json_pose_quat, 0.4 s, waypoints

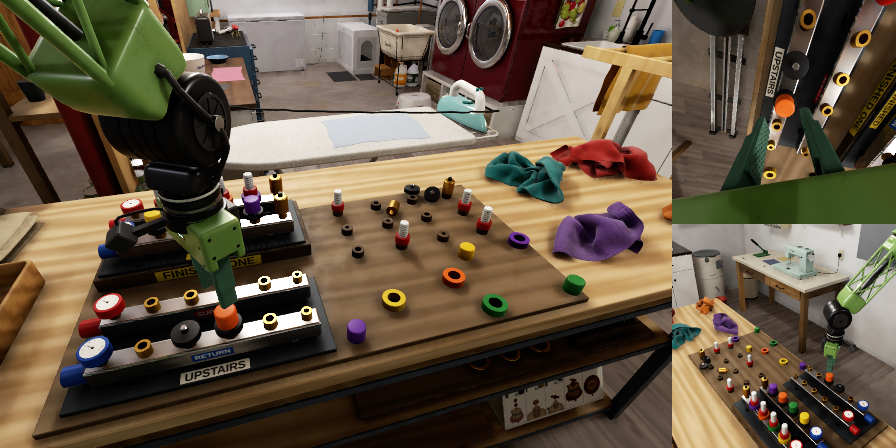R 597 -40 1008, -1 0 -100, 54 84 0, 40. Base. Camera 302 -268 1367, 79 17 -59, 21 -98 0
{"arm": {"position": [0.597, -0.040, 1.008], "rotation": [0.002, -0.281, -0.960, 0.002], "gripper": 0.040}, "base": [0.000, 0.000, 0.000]}

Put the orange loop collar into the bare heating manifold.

{"base": [0.007, -0.016, -0.021]}
